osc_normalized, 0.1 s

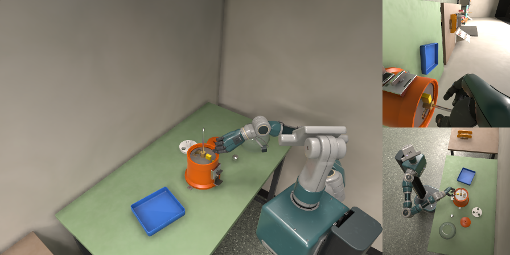R 529 -85 1065, 76 24 -61, -28 96 3, 18, tips 15 24 125, 15 70 126, 7 43 74, -10 41 65, -21 39 60. Base. Camera -162 555 1910, 64 -46 -61, -59 -81 -1

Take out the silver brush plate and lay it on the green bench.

[-0.006, 0.042, 0.006, -0.012, -0.010, 0.001, 0.63, 0.000, 0.000, 0.000, 0.000, 0.000, 0.000, 0.000, 0.000, 0.000, 0.000, 0.000, 0.000, 0.000, 0.000, 0.000, 0.000, 0.000, 0.000]
